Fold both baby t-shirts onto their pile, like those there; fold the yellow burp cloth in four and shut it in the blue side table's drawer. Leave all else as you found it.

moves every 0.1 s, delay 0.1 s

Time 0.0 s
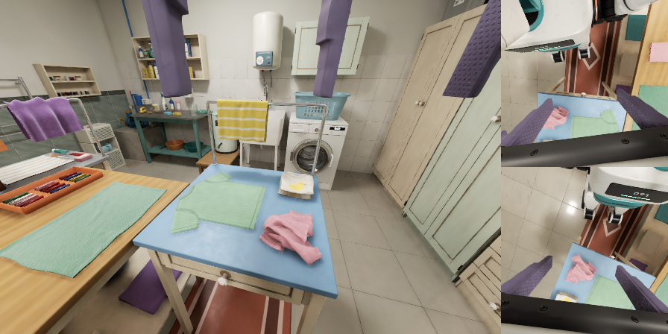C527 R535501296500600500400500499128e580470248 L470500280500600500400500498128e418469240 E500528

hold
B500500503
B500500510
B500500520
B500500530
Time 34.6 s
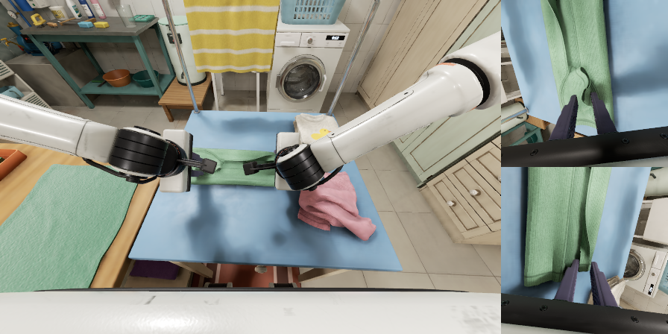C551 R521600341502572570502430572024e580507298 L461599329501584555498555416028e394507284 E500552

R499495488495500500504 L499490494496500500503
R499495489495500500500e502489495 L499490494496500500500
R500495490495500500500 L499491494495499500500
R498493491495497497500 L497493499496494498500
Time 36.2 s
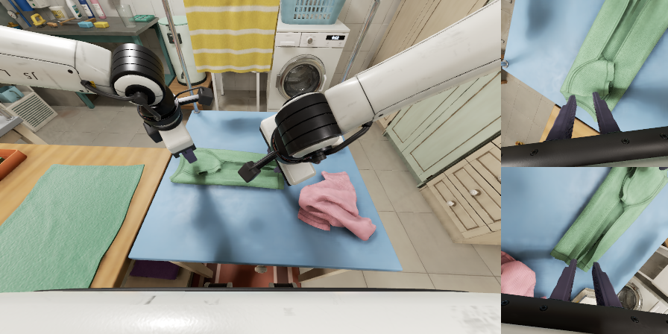C551 R516588326500586550453455576031e580491290 L454589334492595530554530421034e395502283 E500552

R495497497496485494500 L496497507497486497500
R494497497496485494500 L495497507497486497500
R494498497497486493500e496496498 L495497507497486497500e503498502
R494498496497486493500e495496499 L495497507496486496500e504498502
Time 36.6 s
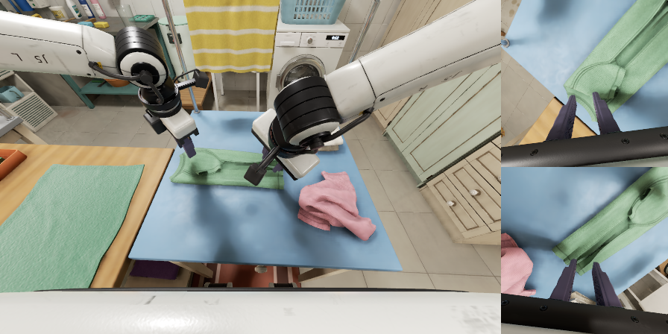C551 R513587324497589545433465566031e581490290 L452588337490597523571523434034e396503284 E500552

R495497496496486494500e498498500 L495496508496486496500
R495497497496485494500 L495497508497486497500
R494498497496485494500 L496497507497486497500
R494498496496486494500 L496497507496486497500
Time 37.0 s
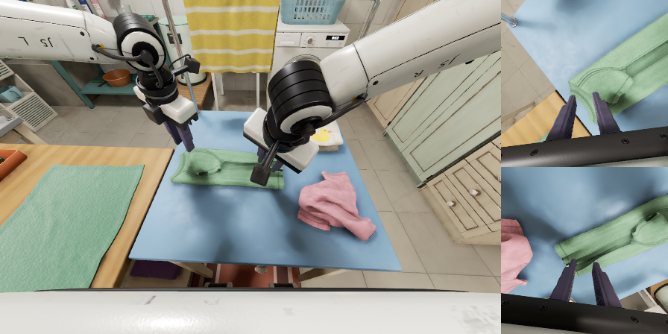C551 R511586323497592539417476550031e580489290 L450586340492598515585515450034e398503285 E500552

R494497496497486494500 L495497507496486497500
R494497497497486494500 L495497507497486497500
R494497497496486494500 L495497507497486497500
R495498497496485494500 L496497507497486497500
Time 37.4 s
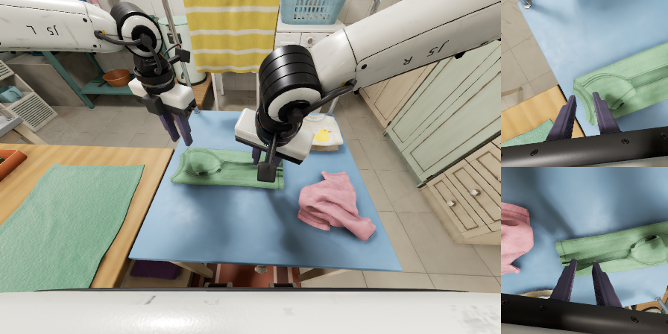C551 R508584321498594533406486532031e578490291 L448585343494600508595508469034e399504287 E500552

R495498496497485494500 L496497508497486497500
R494497496497486494500 L496496507496486496500
R494497497497487494500 L496497506496488496500
R497499498498492496500 L497499504498493498500
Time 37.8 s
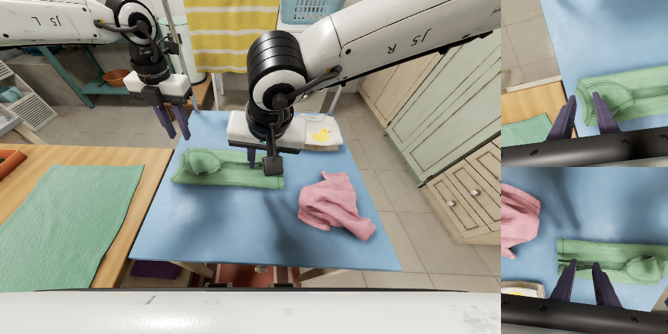C551 R506583319500596528401497510031e575491292 L446583347499600501600502491034e400505288 E500552

hold
hold
hold
Re504510505
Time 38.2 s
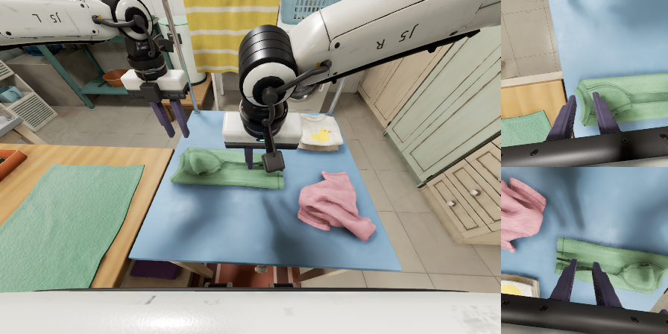C551 R505583319501596526400500503031e574492293 L446583348500600499600500497034e400506288 E500552

Re509523511
Re510530513
Re508533513
Re506533512
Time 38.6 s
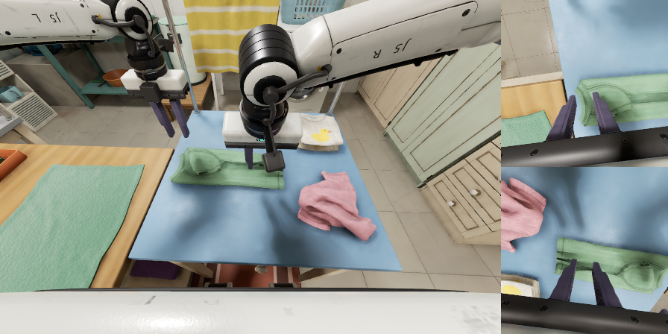C551 R505583319501597526400500503031e577500296 L445583348500600500600500497034e400506288 E500552

Re504532510
R499500500e502532509
R491501501501498500500e495522507 L500501501
R482503501502495500500 L500503501
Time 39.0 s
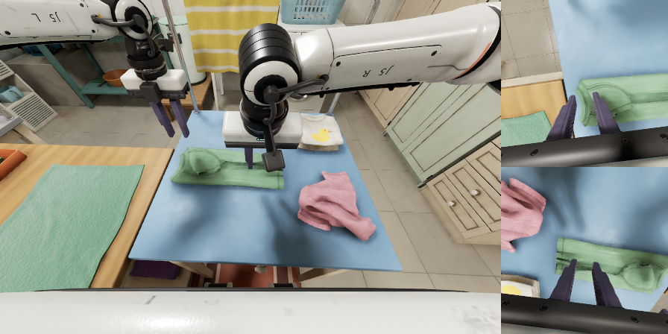C551 R505583319501597526400500503031e579514301 L445583348500600500600500497034e400506288 E500552

R474504501503493501500 L500505501
R470505501504492501500 L501506502
R466506501504490501500 L501507502
R463506502505489502500 L501507502
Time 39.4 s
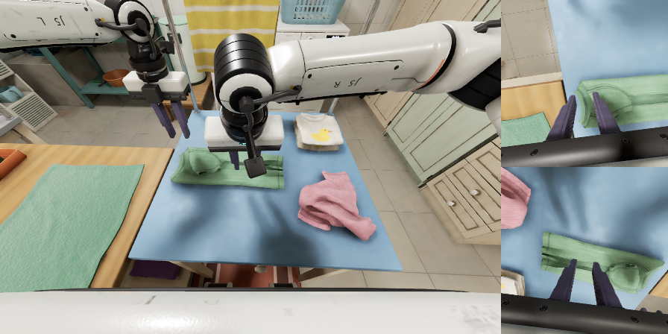C551 R494584319498595530400500494031e571517303 L446585348500600499600500497034e401507289 E500552

R461507502505489502500 L501507502
R460507502505489501500 L501507502
R458507502505489502500 L501508502
R458507502505489502500 L501508502
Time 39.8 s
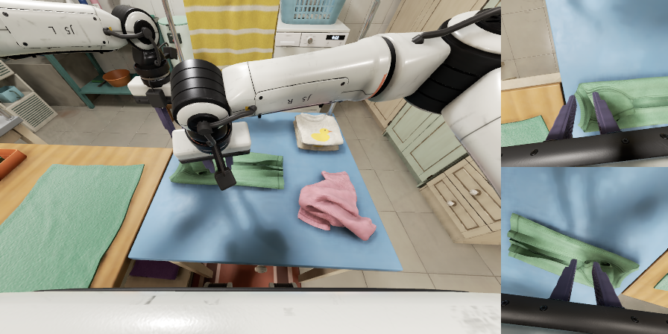C551 R477587320491593536403499477031e558518304 L446588349500600499600500497034e401508290 E500552

R460507502505489502500 L502507502
R462506501505489502500 L502507502
R464506501505490502500 L501507502
R467505502505491502500 L500506502
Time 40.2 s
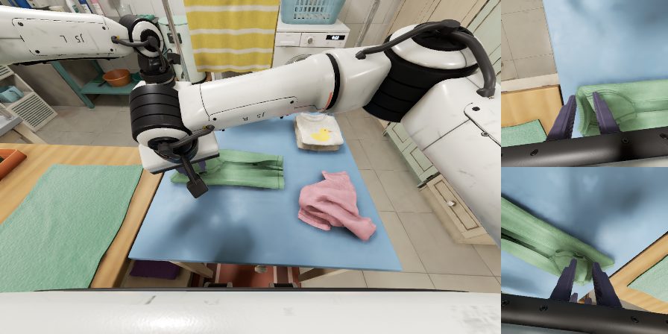C551 R459590321482590540408499461031e545521303 L447591350500600499600500497034e402510291 E500552

R471504501504492501500 L500505501
R476504501503493501500 L501505501
R485502501502495501500
hold
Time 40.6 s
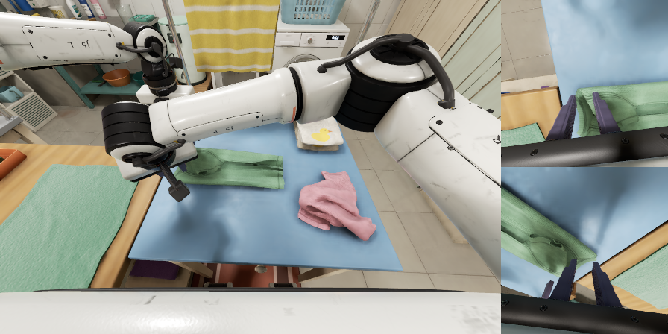C551 R446592321476587543414501449031e536523301 L447594351500600500600500497034e403511292 E500552

hold
hold
hold
R500506500 L500505500
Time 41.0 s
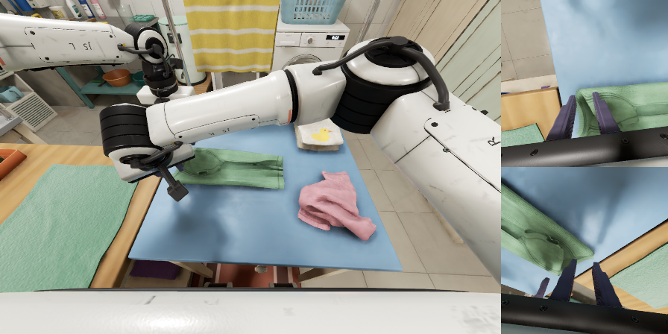C551 R445592321475587543415501448031e536523301 L447594351500600500600500497034e403511292 E500552

R500512500 L500510499
R500513500 L500513499
R500512500 L500512499500499500500e501501501
R500513500 L500512499
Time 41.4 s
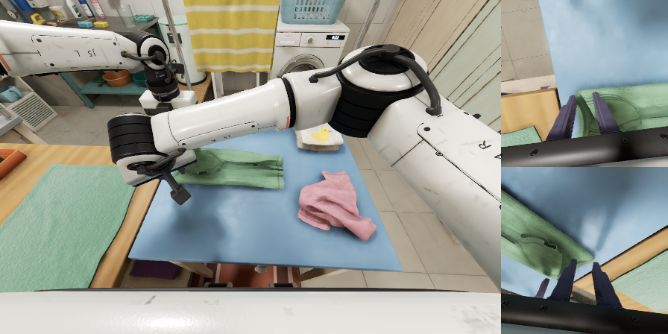C551 R445596321475587543415501448031e535525301 L447597350500600500600500497034e403513292 E500552

R500512501 L500512499
R500509501 L500510499
R500507500 L500506500
R500506500 L500505500
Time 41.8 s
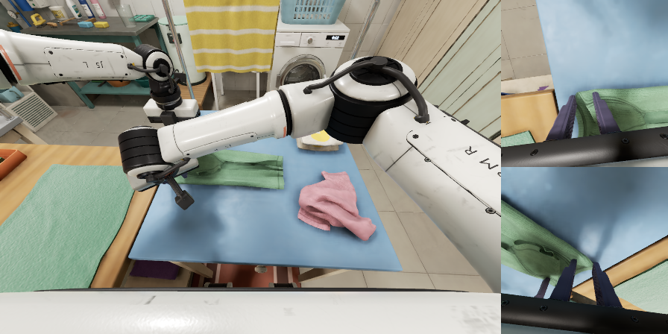C551 R445602322475587543415501448031e535528301 L447603350500600499600500498034e403514293 E500552

R501505500500500500495 L500506500500500500494
R501505500 L501504500
R502505501499500500490 L502503500500500500490
R503505502 L502503500
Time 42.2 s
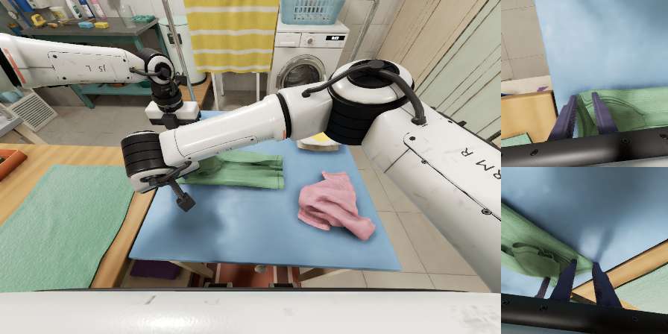C551 R445603322474586544415501448031e535529301 L447604350501600500600499498028e403515294 E500552

R503505502499501500490 L502503500500500501494
R502504501499500500496 L502503500
R503505501499500500490 L501503500499501500496
R502505501 L502503500
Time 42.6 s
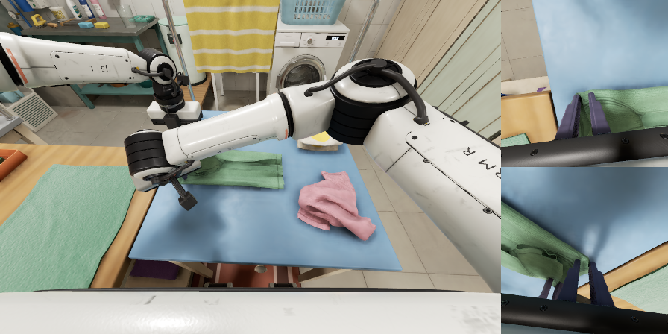C551 R446603323475586544414501448017e536528302 L448604350500600500600500498018e404515294 E500552

R502505501499500500494 L502503500500500500493
R503505501499500500494 L503503499500500501493
L502503499
R502505501 L501503500499500500495
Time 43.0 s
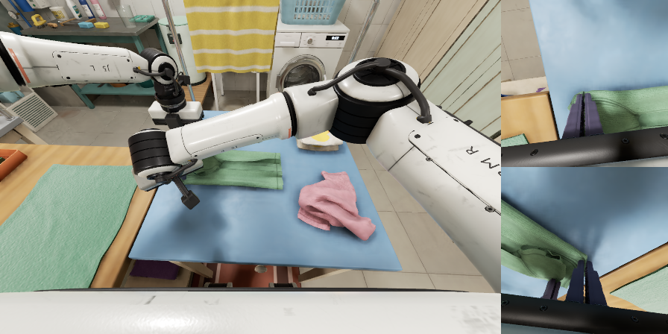C551 R447603323474586544415501448004e537528302 L449604350500600500600500497004e404515294 E500552

hold
hold
L500503500500500500500
hold
